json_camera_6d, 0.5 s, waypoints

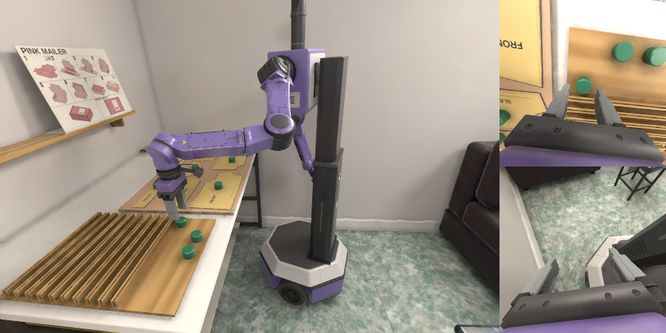R 512 157 1571, 57 82 -8, -43 21 -88, 94. L -227 140 758, 7 91 41, -20 42 -89, 48. Base. Camera 1286, -7 -91 -41
{"right": {"position": [0.512, 0.157, 1.571], "rotation": [0.699, -0.534, -0.476, -0.434, 0.214, -0.875], "gripper": 0.094}, "left": {"position": [-0.227, 0.140, 0.758], "rotation": [0.977, 0.022, -0.214, -0.204, 0.415, -0.887], "gripper": 0.048}, "base": [0.000, 0.000, 0.000]}

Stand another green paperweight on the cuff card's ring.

{"right": {"position": [0.513, 0.157, 1.571], "rotation": [0.699, -0.534, -0.476, -0.433, 0.213, -0.876], "gripper": 0.094}, "left": {"position": [-0.225, 0.176, 0.773], "rotation": [0.977, 0.022, -0.212, -0.202, 0.411, -0.889], "gripper": 0.048}, "base": [0.000, 0.000, 0.000]}
